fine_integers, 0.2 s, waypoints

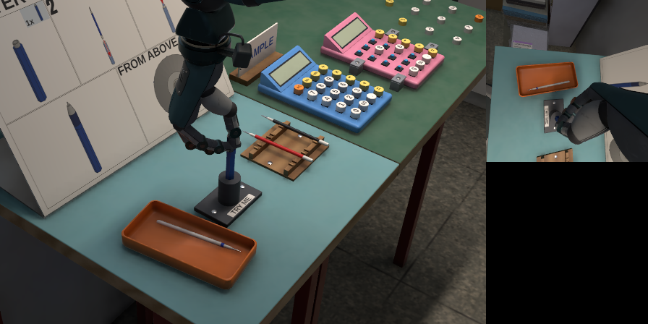R 553 113 117, -40 -45 -80, 53 59 -60, 0, tips 19 41 122, 20 49 122, 5 62 126. Camera 71 752 735, 45 -63 -63, -79 -61 5
55260,11263,11695,-9931,-25974,8714,0,1928,4091,12181,2031,4908,12152,452,6212,12553

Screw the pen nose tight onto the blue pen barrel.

55459,10847,11588,-15098,-22148,7436,0,1675,4726,11936,2032,4912,12204,437,5241,12229
